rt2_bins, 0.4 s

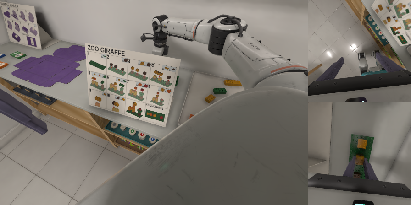R 590 -432 52, 0 0 -100, 61 -79 0, 30. L 346 138 295, 0 0 -100, 0 -100 0, 128. Base. Head -37 52. Camera 130 -46 499, 49 -37 -78, -60 -80 0

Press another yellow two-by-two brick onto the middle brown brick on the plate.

0 128 128 118 128 128 130 214 128 128 128 128 128 128 0 128 128 128 128 128
